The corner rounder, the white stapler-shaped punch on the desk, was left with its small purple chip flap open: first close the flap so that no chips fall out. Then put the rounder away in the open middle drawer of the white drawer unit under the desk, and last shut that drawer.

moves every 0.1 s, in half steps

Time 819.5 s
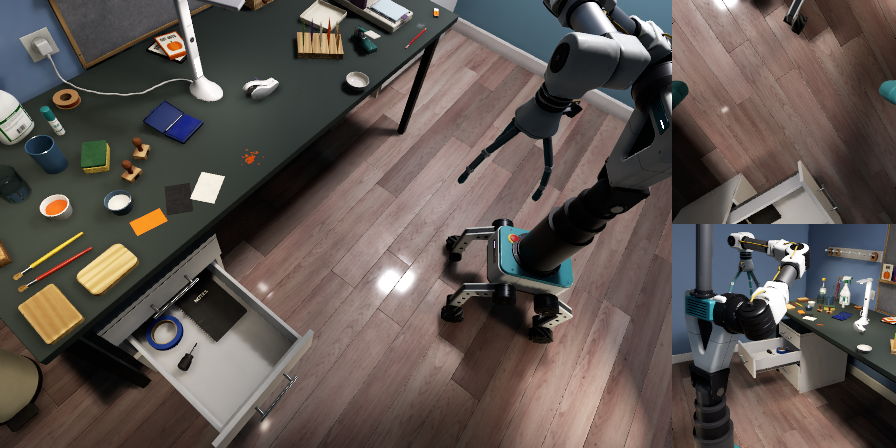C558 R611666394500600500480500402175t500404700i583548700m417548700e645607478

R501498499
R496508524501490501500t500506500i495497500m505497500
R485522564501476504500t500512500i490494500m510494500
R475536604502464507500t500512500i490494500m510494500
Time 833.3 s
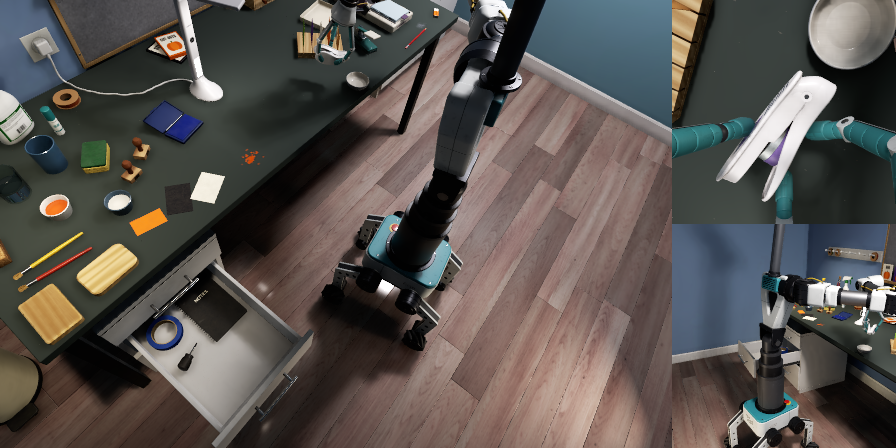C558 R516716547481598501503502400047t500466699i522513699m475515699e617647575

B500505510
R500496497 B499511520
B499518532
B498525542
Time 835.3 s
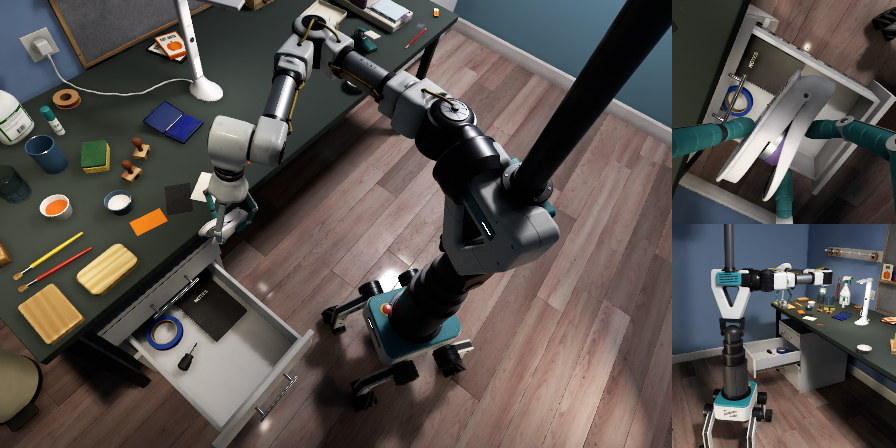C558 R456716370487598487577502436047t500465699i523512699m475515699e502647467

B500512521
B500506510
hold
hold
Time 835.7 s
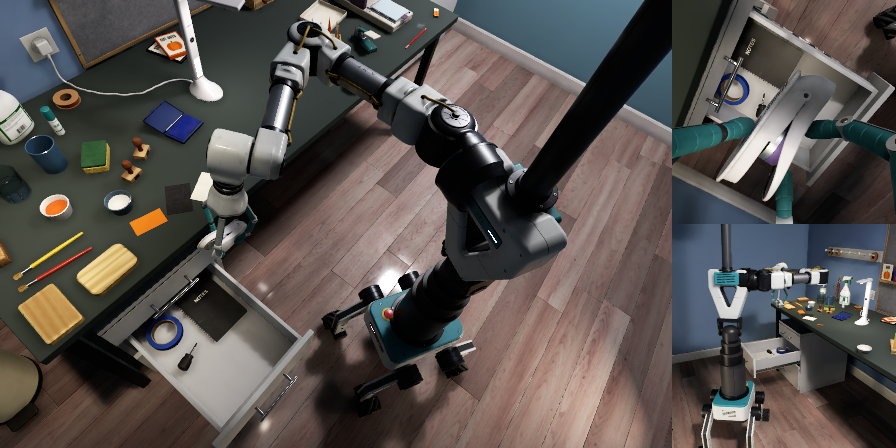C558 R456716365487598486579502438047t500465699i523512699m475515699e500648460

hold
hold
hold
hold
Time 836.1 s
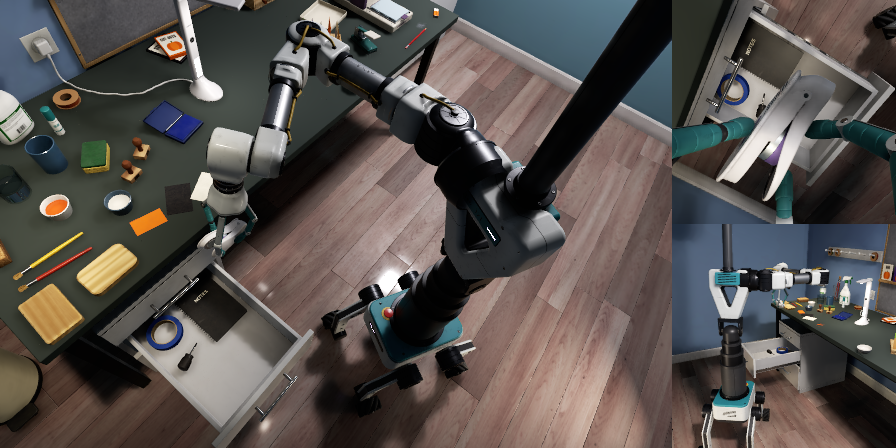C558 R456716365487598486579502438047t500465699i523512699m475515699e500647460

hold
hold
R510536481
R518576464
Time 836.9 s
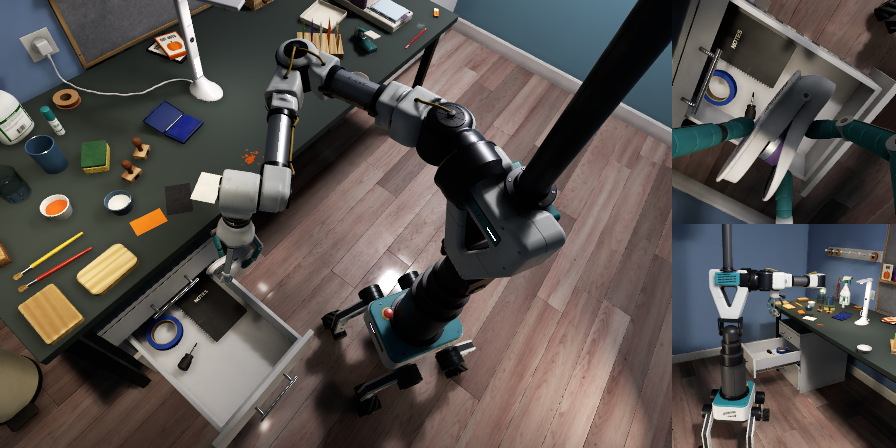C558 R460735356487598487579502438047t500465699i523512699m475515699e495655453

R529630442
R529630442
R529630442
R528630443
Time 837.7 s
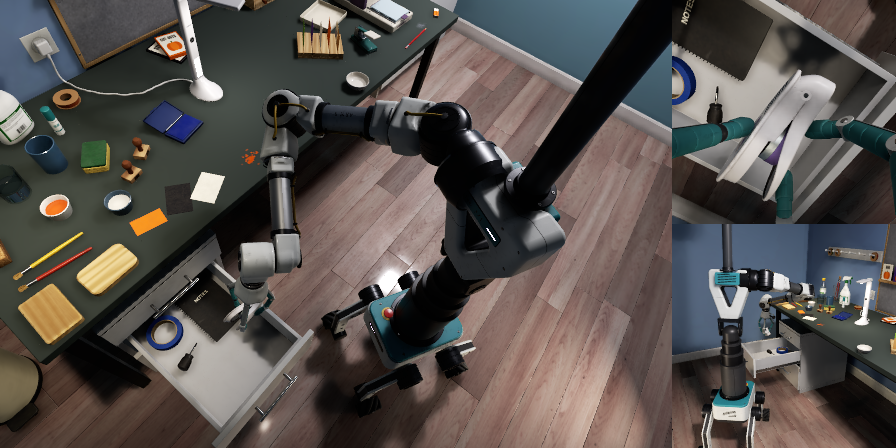C558 R468779337487598487579502438047t500465699i523512699m475515699e490676434

R526630444
R523632450
R516634457
R512638464
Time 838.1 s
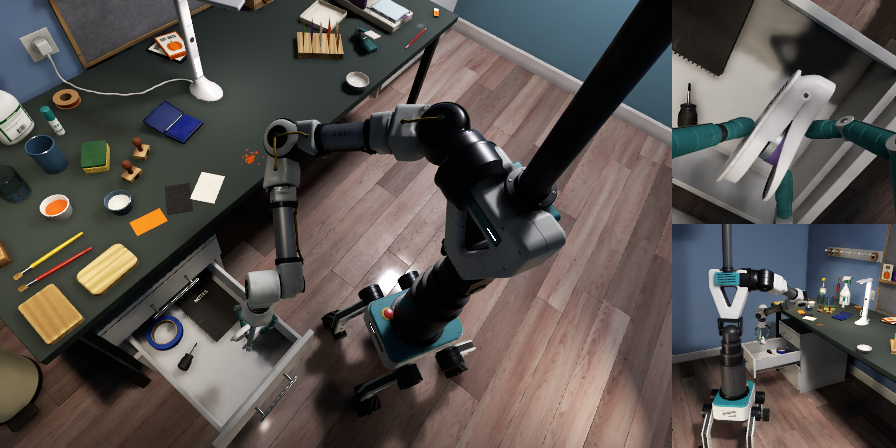C558 R471800330487598487579502438047t500465699i523512699m475515699e491689423

R507640473
R503642480e529572439
R498638487e532568439
R496634490e535566439
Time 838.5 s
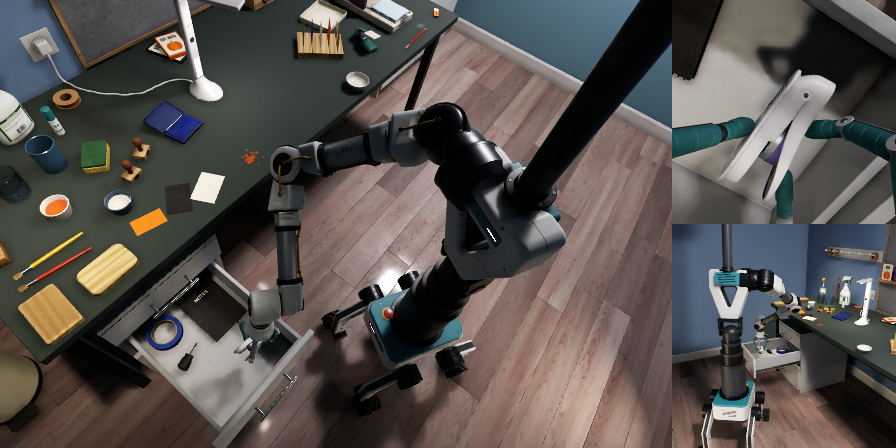C558 R471822327487598487579502438047t500465699i523512699m475515699e495700414

R497622494e536562443
R500610497
R501592499i495492498m505490498
R501578499
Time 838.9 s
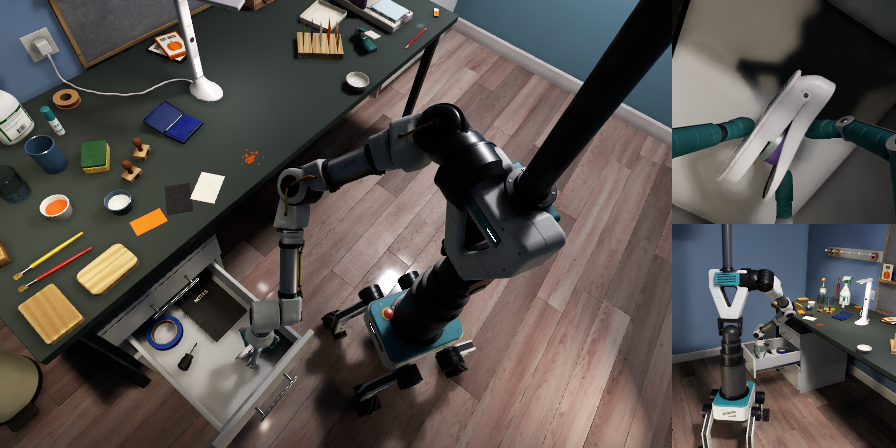C558 R470839326487598486579502438047t500465699i523512699m475515699e501709405

R503562500
R501546501
R501528501
hold
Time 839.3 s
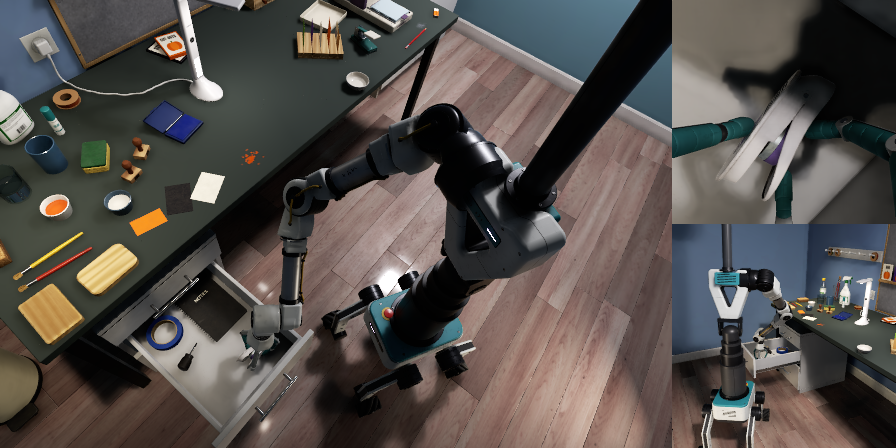C558 R470847326487598486579502438047t500465699i523512699m475514699e504714400

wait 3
Rt500509498i497494498m505493498
Rt500503500i499498500m502498500
Rt500499500i501500500m499500500
Rt500499500i501501500m499501500
Rt500498500i502501500m498501500
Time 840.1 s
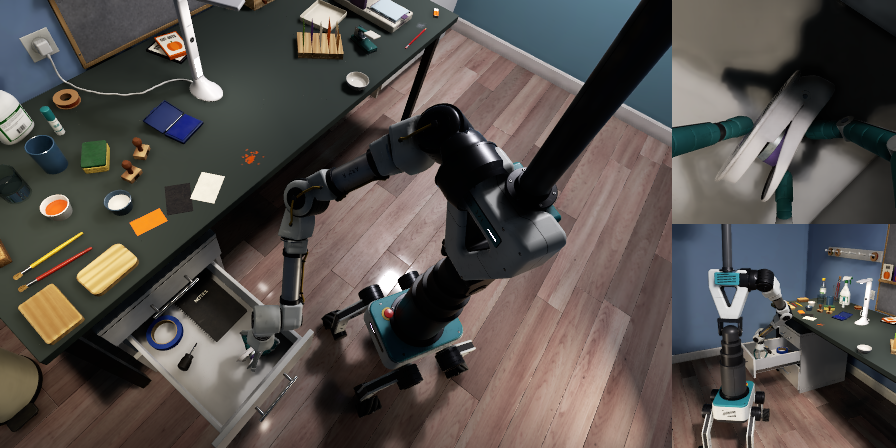C558 R470847326486598486579502438050t500463699i523513699m474515699e505714400

Rt500498500i503501500m498501500
R501498499t500495500i507503500m493503500
Rt500495500i510506500m493504500
Rt500498500m494503500
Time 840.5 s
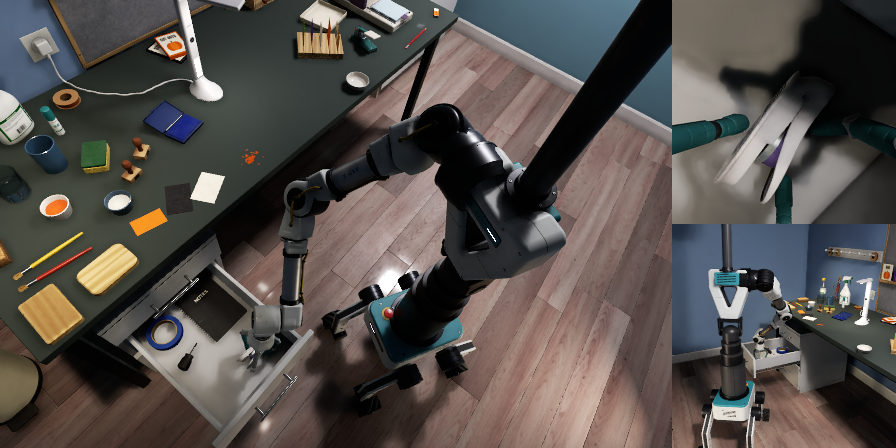C558 R470847326487598486579502438062t500458699i530516699m468518699e505714400

Rt500501500
R500492500t500502500
R503470500506500506500i501501501
R504440499510500513500
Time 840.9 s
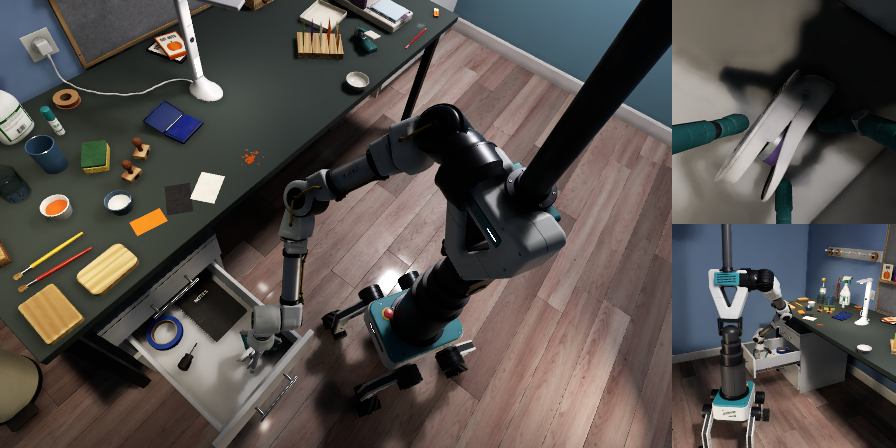C558 R470846326486598487579503438067t500460699i534520699m466519699e505714400

R510412496514500520500
R517394494517500522500e472466523
R527380493520500525500e471464516
R534370491522500527500e472464506
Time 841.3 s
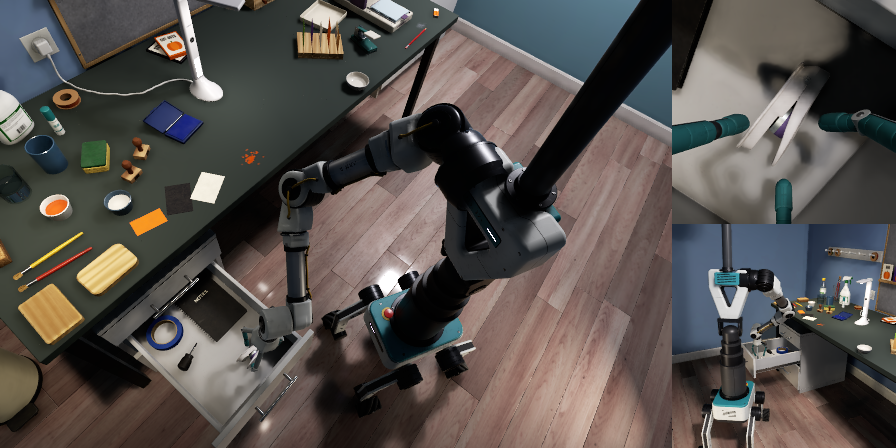C558 R471834326478597494578514439068t500460699i535520700m466519699e501710404

R541364492523500528500e475468498
R539368491520500528500e479470488
R531400494516500521500
hold
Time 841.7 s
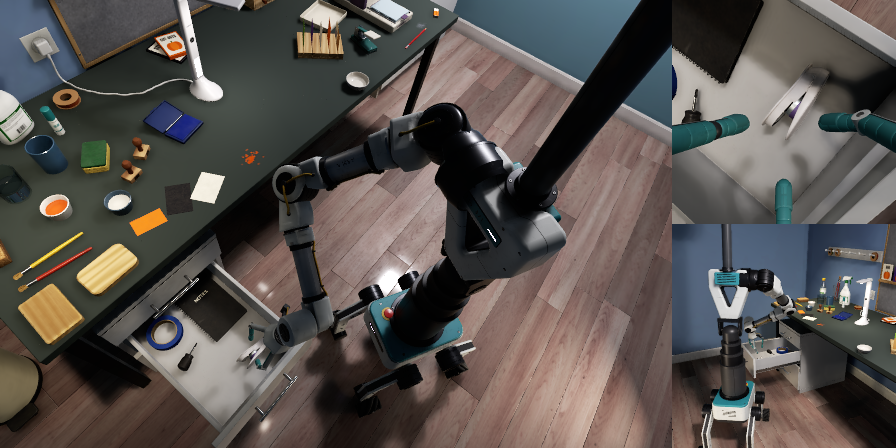C558 R477813325463593505574533442068t500460699i535520700m466519699e497705404

hold
hold
hold
hold
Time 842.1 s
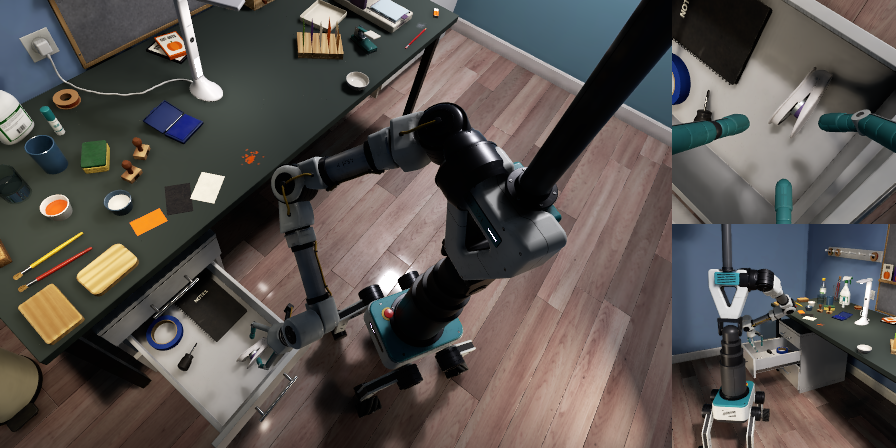C558 R477810326461592507574536442068t500460699i535520700m466519699e497704403

R545496485514504508500t500502500i497499500m502499500
R586496472526508517500t500505500i495497500m504498500
R627494459539510524500m504498500
R637492454543512528500t500505500i495497500m504498500
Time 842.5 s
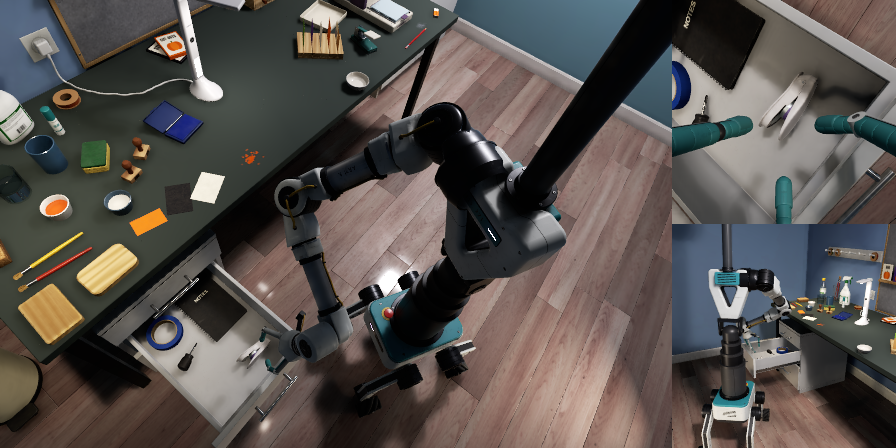C558 R486809323456588517570546444059t500464699i531518700m469518699e501709393

R642492454546512528500t500504500i495497500m504498500
R639498457543512528500t500504500i495497500m504498500
R623520466536510524500t500504500i495497500m504498500e616550367
R602550479527508518500t500504500i495497500m504498500
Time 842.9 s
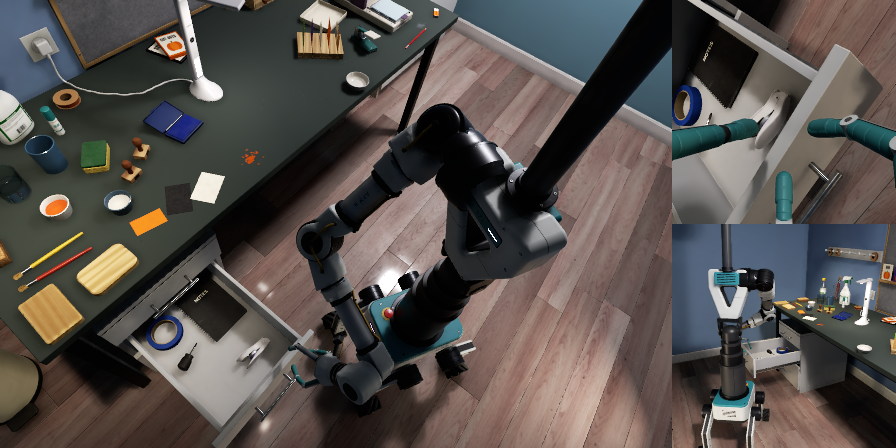C558 R504809319447577537560564452050t500468699i526515700m473516699e517719369

R573580493t500504500i495497500m504497500
R550598506t500504500i495497500m504497500
R517590522t500504500i495497500m504498500
R489570534t500504500i495497500m504498500
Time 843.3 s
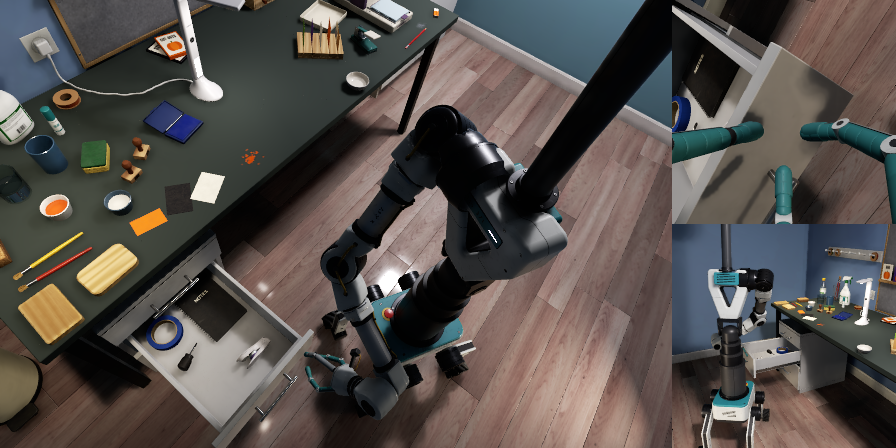C558 R516822319444569545554572457036t500474699i519511700m478512699e531725360

R465542541t500504500i495497500m504498500
R450522549t500504500i495497500m504498500
R437508553t500504500i495497500m504498500
R426502559t500504500i495497500m504498500e441484552
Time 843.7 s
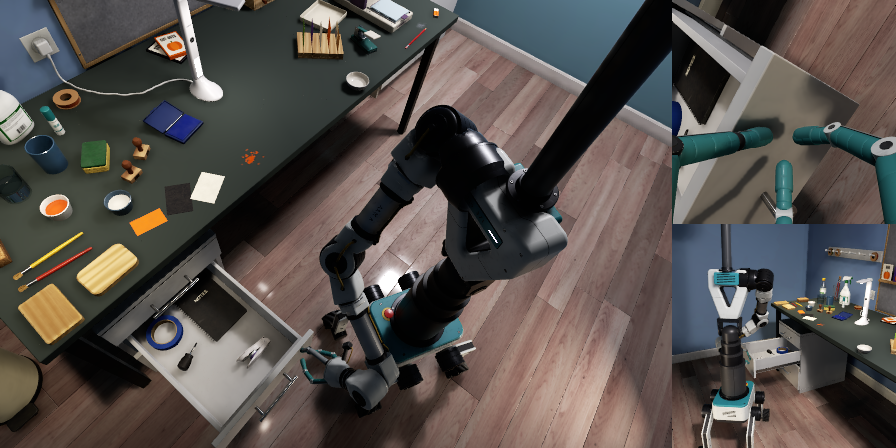C558 R510827325444570545555572457021t500485697i513507700m483510699e529725365

R412500570t500500502i495497500m504498500e434480559
R402500578t500499502i495497500m504498500e433476563
R402500581t500500502i495497500m504498500e434476567
R402498581t500501502i495497500m504497500
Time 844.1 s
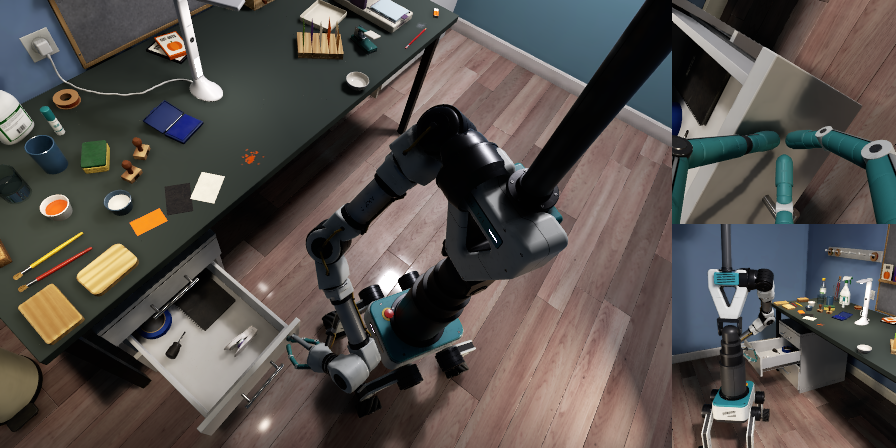C558 R497827336444569545554572457009t500490698i507504700m488507699e519722374

R402498581t500501502i495497500m504497500
R399498581t500501502m504497500
R399498581t500502501m504498500
R399496581t500502501i498498499m504498500
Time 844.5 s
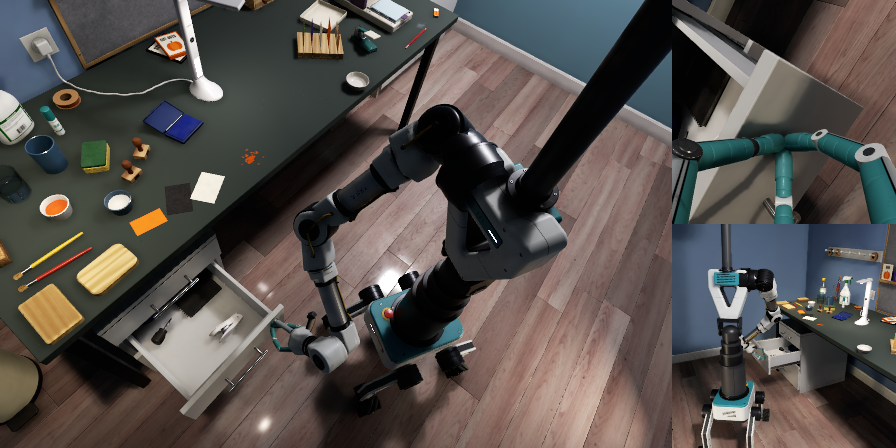C558 R482827347444570545555572457000t500495699i504504701m492504700e511719385

R399496581t500503501m504498500
R399496581m505497500e461468554
R399496581t500503499i491493496m507495497e464468551
R399498581t500516493i475483487m524485488e467468549
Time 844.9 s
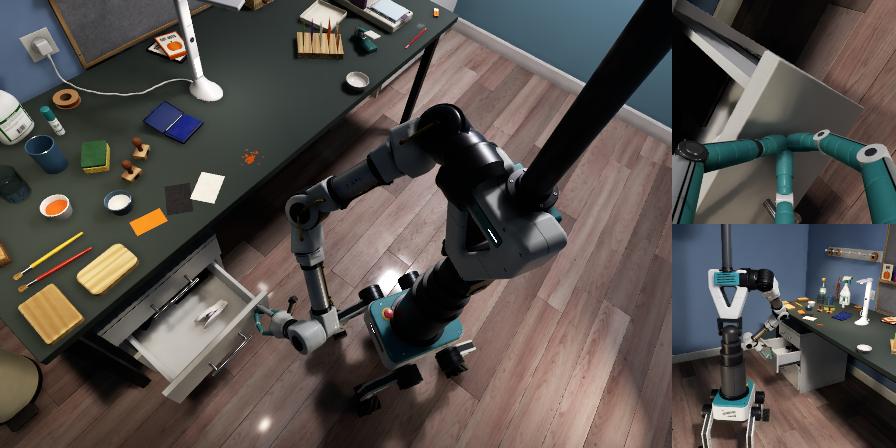C558 R467827359444570545555572457000t500497699i505505701m494504701e505714393

R399496581t500529484i460474474m539476475
R401496582t500534481i454471467m545473469
R399496581t500525487i464476476m537479477
R399496583t500535480i452467462m549471464
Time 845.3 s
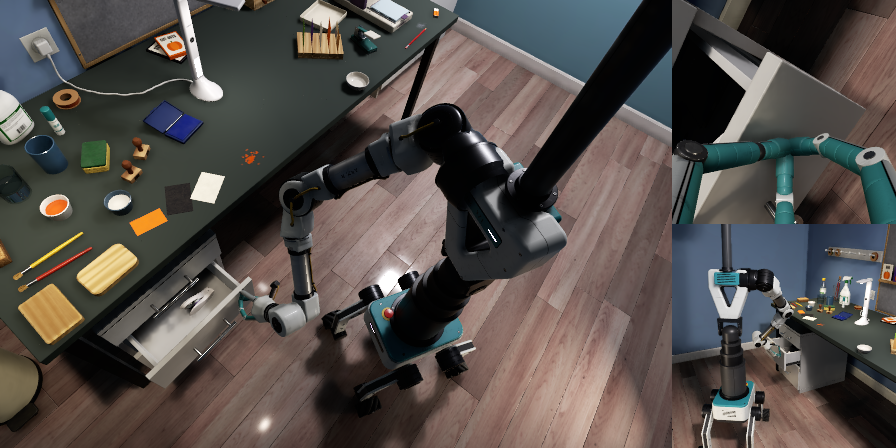C558 R453828371444570544555572457000t500501696i501507700m495504700e501710401

R399496583t500535480i451466461m550470463
R402496581m551470463
R408492575i458464463e488482521
R416494566t500478513i535503518m481522516e490484516
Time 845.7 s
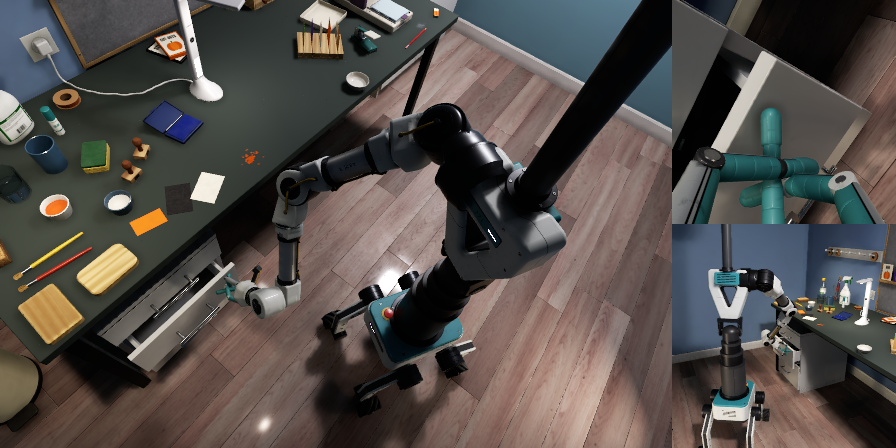C558 R438828383444570545555572457059t500527682i456490671m525475677e499707406

R434494550t500471517i546511528m473526522
R444496543m474526521
R452496537
R462496533
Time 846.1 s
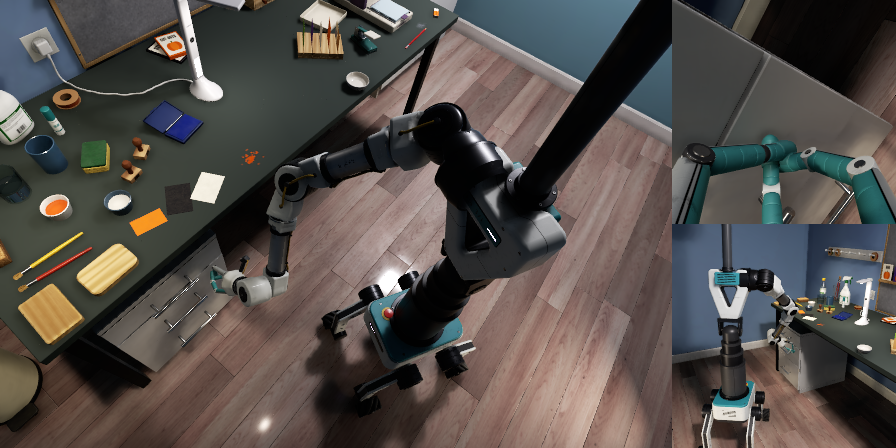C558 R428828390444569545554572457010t500505697i485502694m498488696e498706408

R473496522
R478494520
hold
hold
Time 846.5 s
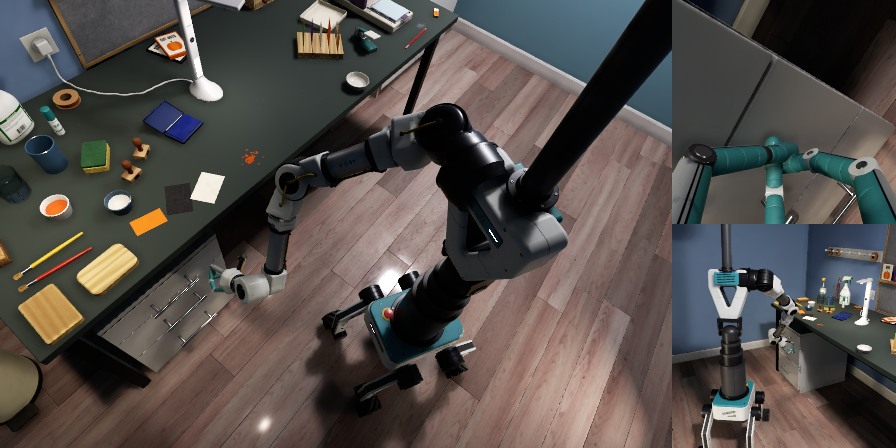C558 R427827391444570544555571457010t500508696i484505694m499491695e498706408

hold
Rm499510505
Rm498511505
hold
hold
hold
Ri517497506
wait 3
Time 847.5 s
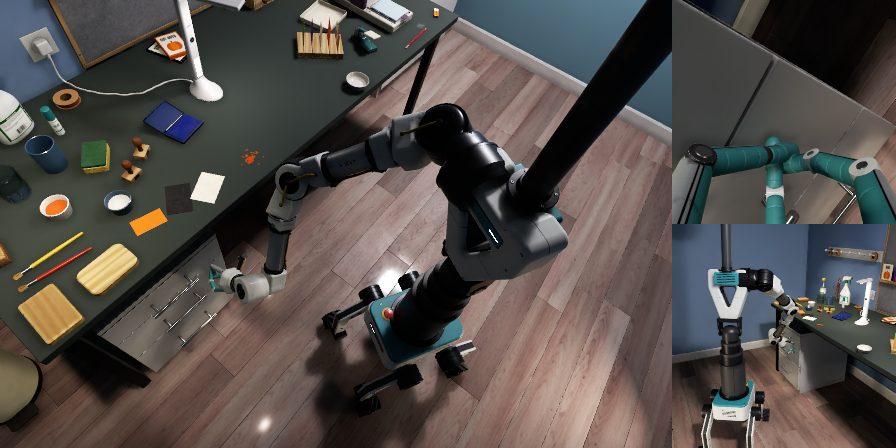C558 R427827391444570544555571457010t500508696i484505694m499491695e498706409

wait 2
R504490501
R525482483m497511505
R548476465t500489504i518498506
R564470448t500489503i517501506m497512504e491490494
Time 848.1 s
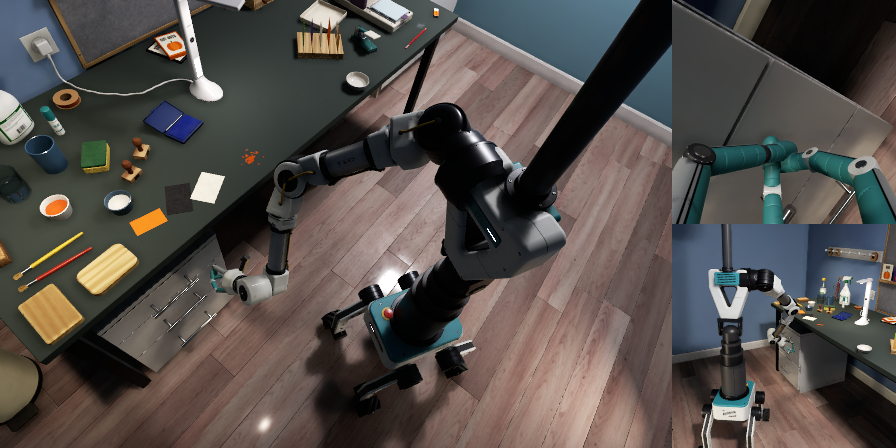C558 R429826390444570545554572457009t500506697i485504694m498489696e498705410

R576468440t500468509i535511512m479523510
R573464440t500441510i569531513m445543510
R574462441t500407503i586545506m426556503
R573460442t500431495i565534494m440538494
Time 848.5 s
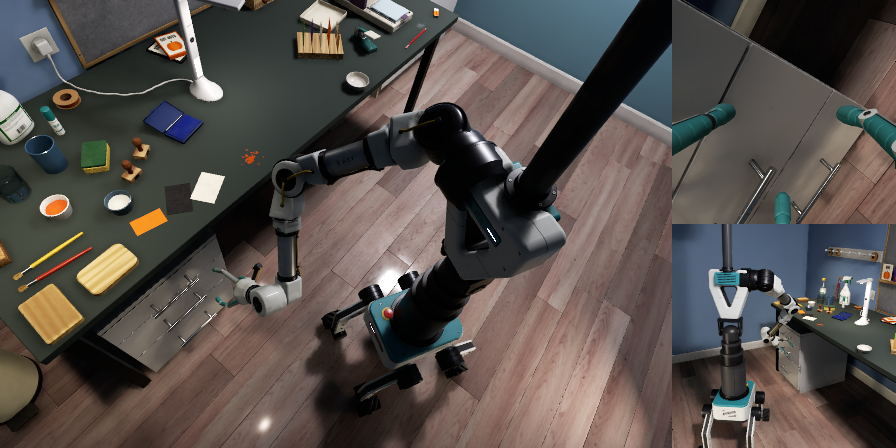C558 R440821381444570544555572457102t500445707i548532708m448529707e497704409

R571458444t500458492m468520492
R569460447t500487496
R550470460
Ri501499499
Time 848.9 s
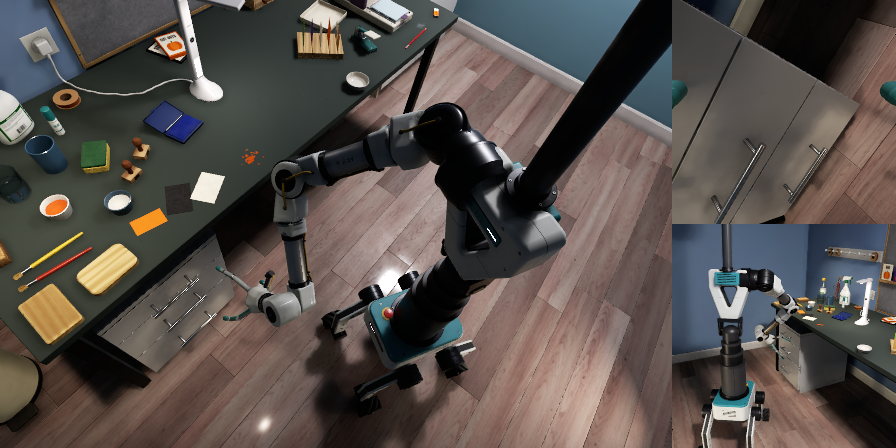C558 R451815372444570544554572457175t500403699i583549700m416548700e496703407

R513490490
hold
R503496500m501500500
hold
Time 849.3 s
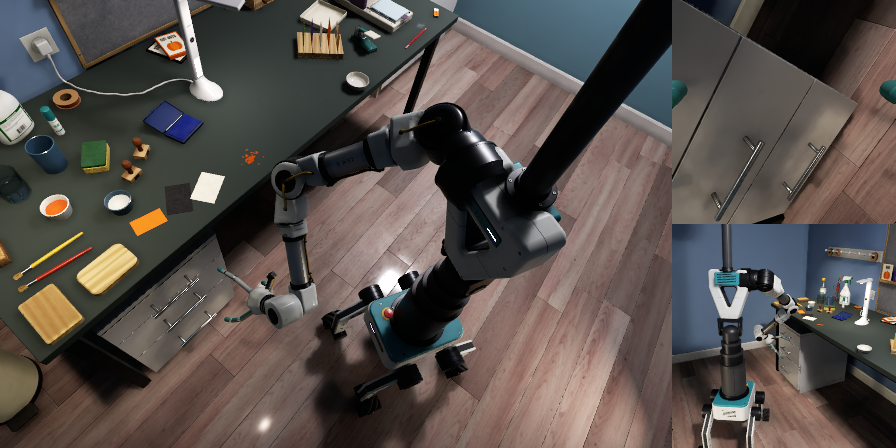C558 R452815371444570545554572457175t500403699i583548699m417548700e496703407

hold
hold
hold
R501498501
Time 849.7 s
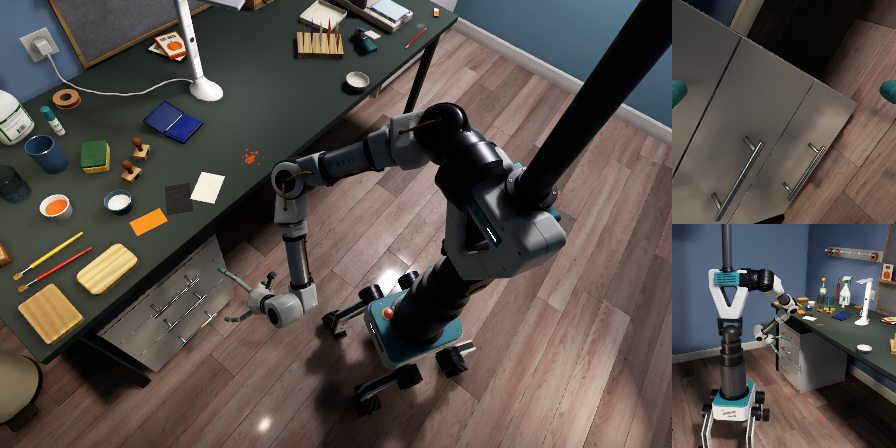C558 R452815371444570545554572457175t500403699i583548699m417548700e496703407

hold
